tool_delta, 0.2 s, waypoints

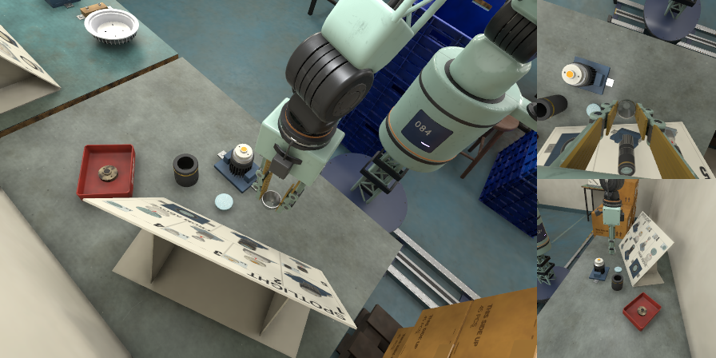R 122 579 309, -1 100 0, 84 1 -54, 44. Base. Camera 678, 16 84 51, 98 -19 0

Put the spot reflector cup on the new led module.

R513472450499501500490 B500500500
